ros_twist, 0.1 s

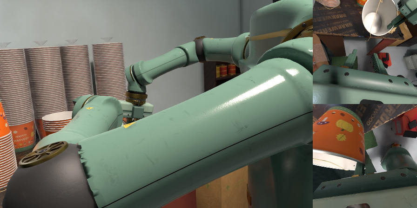R 489 -275 174, 19 11 -98, -83 -51 -22, 5. L 494 -34 211, 31 -69 -65, -87 -49 11, 46. Camera 230 590 467, 18 -96 -20, -98 -18 -6

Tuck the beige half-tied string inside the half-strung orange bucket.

right_twist: {linear: {x: -0.051, y: 0.093, z: 0.045}, angular: {x: 0.44, y: 0.21, z: -0.30}}
right_gripper: {position: 0.000}
left_twist: {linear: {x: -0.001, y: -0.005, z: -0.088}, angular: {x: -0.24, y: -0.38, z: -0.44}}
left_gripper: {position: 0.046}
